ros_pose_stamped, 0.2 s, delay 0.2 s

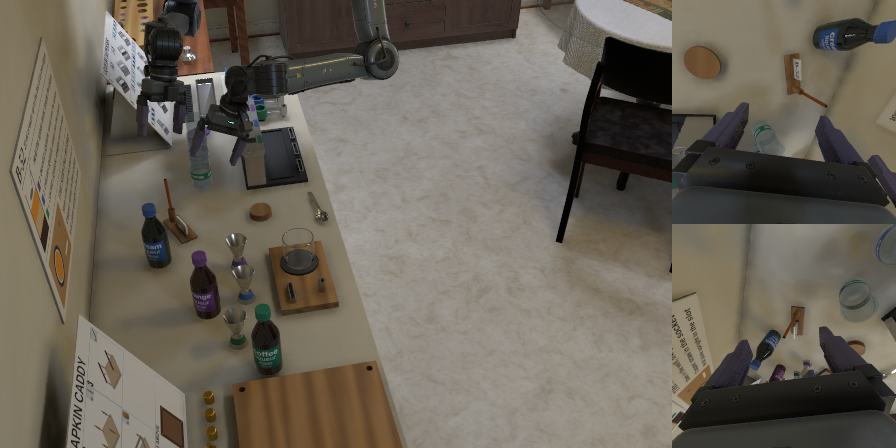R 485 -54 233, 39 6 -92, -89 25 -37, 94. L 456 83 184, 35 -29 -89, 65 -61 45, 94. Base. Camera 1680 1189 1251, -66 -41 -62, -51 86 -3
right_pose: {position: {x: 0.4849, y: -0.0543, z: 0.2335}, orientation: {x: -0.604, y: 0.771, z: -0.101, w: 0.177}}
right_gripper: {position: 0.0940}
left_pose: {position: {x: 0.4555, y: 0.0829, z: 0.1841}, orientation: {x: 0.890, y: 0.392, z: 0.107, w: 0.208}}
left_gripper: {position: 0.0940}
base: {forward: 0.0000, left: 0.0000, turn_left: 0.000}

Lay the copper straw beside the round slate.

right_pose: {position: {x: 0.4850, y: -0.0543, z: 0.2336}, orientation: {x: -0.604, y: 0.771, z: -0.101, w: 0.177}}
left_pose: {position: {x: 0.4697, y: 0.0715, z: 0.1774}, orientation: {x: 0.844, y: 0.477, z: 0.066, w: 0.237}}
left_gripper: {position: 0.0540}
base: {forward: -0.0002, left: 0.0000, turn_left: 0.000}
